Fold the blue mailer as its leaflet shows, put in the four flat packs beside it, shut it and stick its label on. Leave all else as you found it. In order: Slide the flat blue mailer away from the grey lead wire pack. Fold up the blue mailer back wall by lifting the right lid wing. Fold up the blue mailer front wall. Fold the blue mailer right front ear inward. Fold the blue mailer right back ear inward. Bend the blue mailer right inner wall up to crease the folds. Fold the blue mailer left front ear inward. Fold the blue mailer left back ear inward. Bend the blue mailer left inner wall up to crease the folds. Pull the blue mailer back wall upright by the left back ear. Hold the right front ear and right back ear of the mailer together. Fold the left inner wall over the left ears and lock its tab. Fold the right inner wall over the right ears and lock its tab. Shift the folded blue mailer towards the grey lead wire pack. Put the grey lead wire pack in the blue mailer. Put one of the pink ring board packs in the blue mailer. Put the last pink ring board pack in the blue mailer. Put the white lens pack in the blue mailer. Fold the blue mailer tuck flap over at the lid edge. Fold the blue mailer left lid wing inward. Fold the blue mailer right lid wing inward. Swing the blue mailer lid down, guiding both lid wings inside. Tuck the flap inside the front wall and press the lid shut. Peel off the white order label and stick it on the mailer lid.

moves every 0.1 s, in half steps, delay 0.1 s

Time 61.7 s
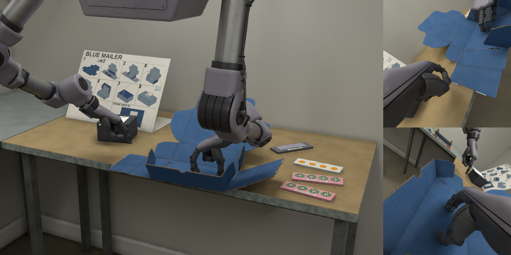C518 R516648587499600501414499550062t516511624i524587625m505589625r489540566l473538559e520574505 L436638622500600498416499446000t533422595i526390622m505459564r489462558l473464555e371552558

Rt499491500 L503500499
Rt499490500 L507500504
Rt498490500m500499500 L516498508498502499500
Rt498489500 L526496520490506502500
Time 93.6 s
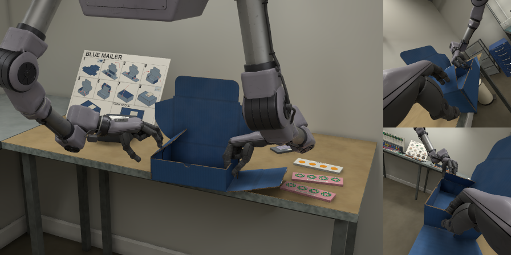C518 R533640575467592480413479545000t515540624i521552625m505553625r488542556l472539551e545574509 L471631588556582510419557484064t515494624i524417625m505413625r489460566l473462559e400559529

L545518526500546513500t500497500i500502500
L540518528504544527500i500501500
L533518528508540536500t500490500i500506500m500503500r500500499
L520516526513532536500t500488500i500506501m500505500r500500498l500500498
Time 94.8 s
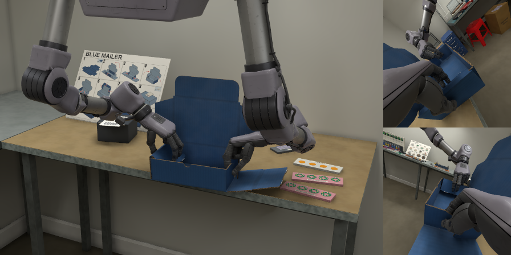C518 R533640575467592480413479545000t514540624i521552625m505553625r488542556l472539551e545574509 L483640599513599511407508535042t516479624i523421625m505423625r489460563l473462557e412570545

L501512507511496517500t500496499i500506499m500504499
L502508505505496512500t500496499m500504499
L500504504i500504500
Lm500502500
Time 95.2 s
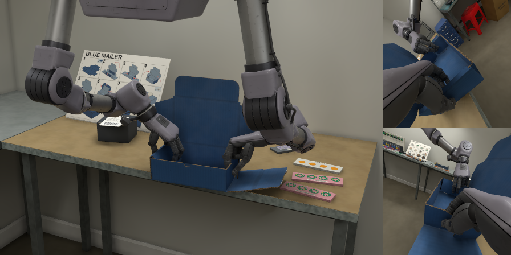C518 R533640575467592480413479545000t514540624i521552625m505553625r488542556l472539551e545574509 L483642600501598520406495533033t516475623i523426625m505427624r489460563l473462557e415570542

Lt500496500i500503500m500502500
Lt500495500i500504500m500503500
Lt500494499i500505500m500504500l500500499
Lt500492498i500506499m500505499r500499499
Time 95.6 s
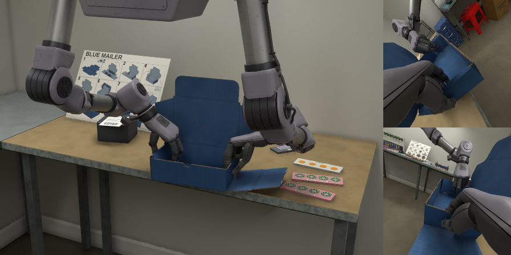C518 R533640575467592480413479545000t514540624i521552625m505553625r488542556l472539551e545574509 L483642601501598520406494533031t516473624i523427625m505429624r489460563l473462557e415570542

Lt500490498i499507499m500505499
Lt500489498i499507499m500505499
Lt501488497m500505499r500500499l500499499
Lt501486497i500507499m500505499
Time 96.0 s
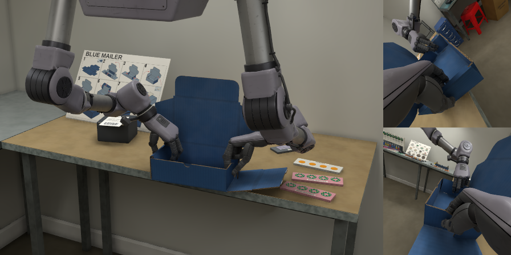C518 R533640575467592481413479545000t514540624i521552625m505553625r488542556l472539551e545574509 L482642601501598520406494533025t516471624i522431625m505432624r489459562l473462556e415570542

Lt501485496i500507499m500505499r500500499
Lt501484496m500505499r500500499l500500499
L501498498502498505500t501482495i500507499m500506499
L500496496504494509500t501481494i500507498m500506498r500500499
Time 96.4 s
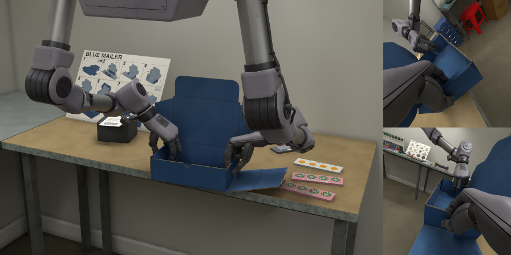C518 R533640575467592481413479545000t514540624i521552625m505553625r488542556l472539551e545574509 L482642601501598520406494533019t516469623i522434625m505436624r489459561l473461555e415570542

L500494496t502481494i499508498m500507498
L498496499498498499500t502480493i499509498m500508498
L496498500497502494500t503480493
L496498500495502488500t503479492i499509498m500508497r500499499l500500499
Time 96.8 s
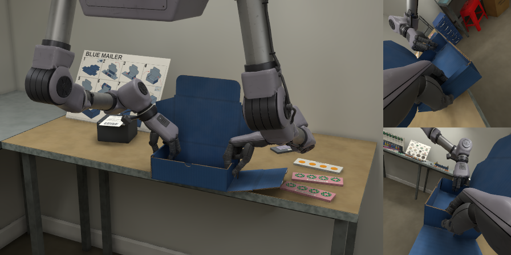C518 R533640575467592481413479545000t514540624i521552625m505553625r488542556l472539550e545574509 L481641600497598522405490530012t515465623i522438624m505438624r488459560l473462554e415569540

L497500501494504486500t503478492i499510497m500510496
L496500503493504483500t503477491i499511496m500511495l500499499
L495500502494504481500t504476490i499512496m500511495r500500499
L494500503492504480500t504475489i499512496m500511495
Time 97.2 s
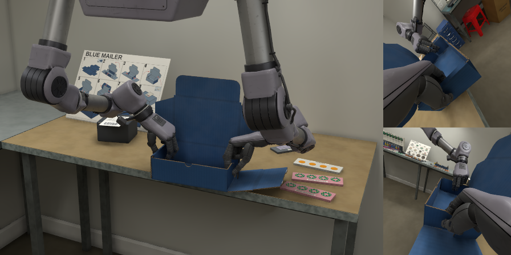C518 R533640575467592481413479545000t514540624i521552625m505553625r488542556l472539550e545574509 L481641600506598518406500533008t515463623i522440625m505440624r488458559l473461554e411569543

L494500503493504478500t504475489i499513496m500512495
L493500505493504478500t504474488i499513495m500513494l500500499
L492500503493504478500t504473487i499514494m500514493
L491500504492504480500
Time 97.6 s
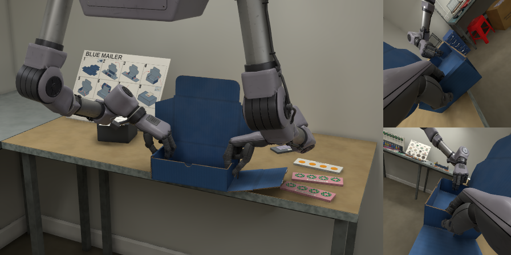C518 R533640575467592481413479545000t514540624i521552625m505553625r488542556l472539551e545574509 L480641601521597513408515536007t515462623i522440625m505440625r488457559l472461553e408570546

Lt504472486i499515494m500515492r500500499
L495500502497500494500
Lt505471485i499517493m500517491
hold
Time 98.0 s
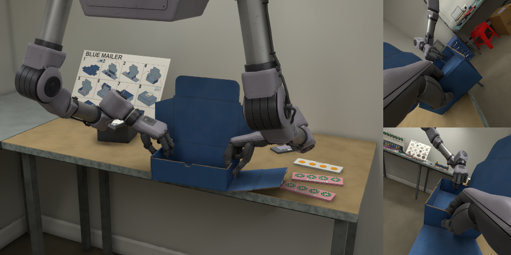C518 R533640575467592481413479545000t514540624i521552625m505553625r488542556l472539551e545574509 L480641601529595510410524537006t515461623i522439625m505440625r488457559l472461552e406570548

Lt505470484i499518492m500518490r500501498l500499499
Lt505469483
L497498501499498502500t505470485r500500498
L497500501503496508500t504476489i499514494m500514492l500500499
L500502500505496516500t503480491i499512495m500512493
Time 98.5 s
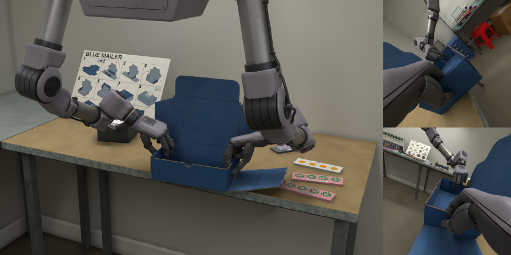C518 R533640575467592481413479545000t514540624i521552625m505553625r488542556l472539551e545574509 L480641601529595510410523537006t515461623i522440625m505440625r488456558l472460551e406570548

L501506498505494521500t503483493i499510496m500511494
L503508499507494522500t502486495i499510497r500501499
L501510498505496521500t502487495i500509497m500510495
L501516498504496518500t502488496i500508498m500509496
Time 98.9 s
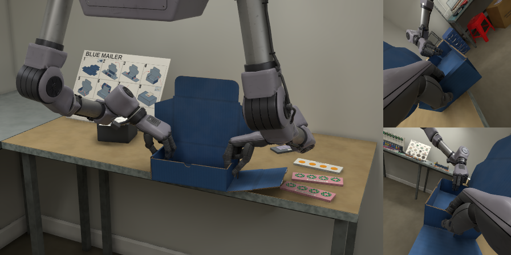C518 R533640575467593481413479545000t514540624i521552625m505553625r488542556l472539551e545574509 L480642601517597515407511534007t515461623i522439625m505440625r488457556l472460551e408569545

L499522497i500507498m500508497
L496526498m500506498
L496530498
L496534500t502487495
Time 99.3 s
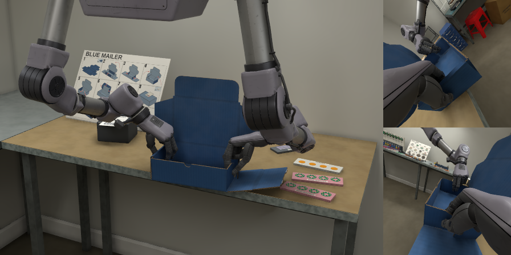C518 R533640575467593481413479545000t514540624i521552625m505553625r488542556l472539551e545574509 L480642601510598518406504533007t515463623i522441625m505441624r488457554l472460551e410569544

hold
Li500505498
Lt501486496
L492532498
Lm500504499
hold
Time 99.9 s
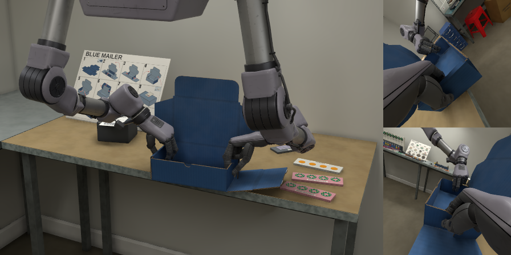C518 R533640575467593481413479545000t514540624i521552625m505553625r488542556l472539551e545574509 L481642601510598519406503533008t515464624i521442624m505442624r488457553l472460551e411569543

L499500502500500500500
hold
hold
hold
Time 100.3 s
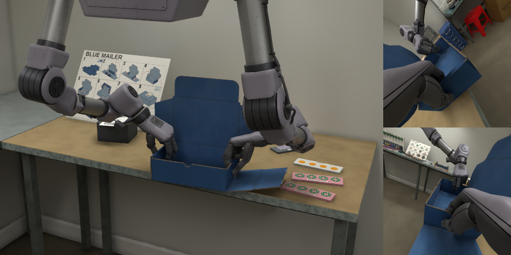C518 R533640575467593481413479545000t514540624i521552625m505553625r488542556l472539551e545574509 L481642601510598520406503533008t515464624i522441624m505441624r488457555l472460551e410569543

L500502500
L499500502500500500500
hold
L500500500
hold
Lt501490497i500504499
Lt501496499i500502500m500502500
Lt500501500i500499500m500499500
hold
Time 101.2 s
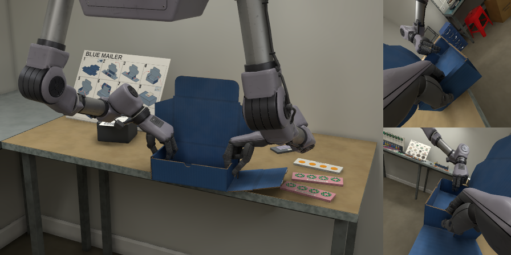C518 R533640576467592481413479545000t514540624i521552625m505553625r488542556l472539551e545574509 L481642601510598519406503533008t515464624i522440624m505441625r488457556l472460551e410569543

Li500499499m500499499
Lt500500499
Lt500502500i500498500m500498500
Lt500503499i500497500m500497500
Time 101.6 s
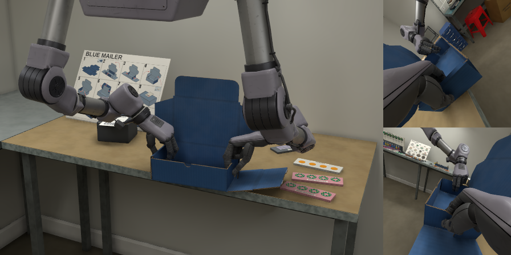C518 R533640576467592481413479545000t514540624i521552625m505553625r488542556l472539551e545574509 L481642601510598519406503533013t515466624i522438624m505438625r488457556l472460551e411569543

Lt500503500m500497500
Lt500501500m500498500
hold
hold
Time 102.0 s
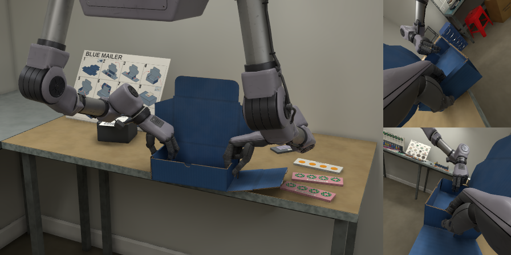C518 R533640575467592480413479545000t514540624i521552625m505553625r488542556l472539551e545574509 L481642601510598519406503533020t515469624i522434625m505435625r488457556l472460551e411569543

L497502501
L498512499498500504500i500501500m500501500
L496520498498500508500i500502500
L500512496499498511500
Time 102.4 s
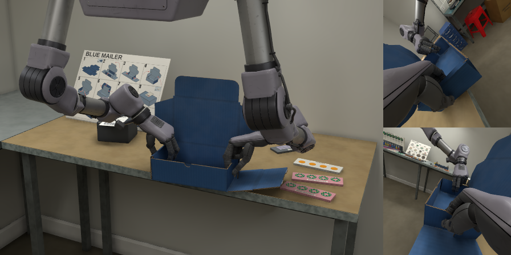C518 R533640575467592480413479545000t514540624i521552625m505553625r488542556l472539551e545574510 L481643601509598519406503533020t515469624i522434625m505434625r488457554l472460551e411569543

L500500496500498513500m500501500
L500492496501498512500i500502500
L501488498501498507500m500502500r500500502
L500492500501498503500i500503499m500502499r500500501
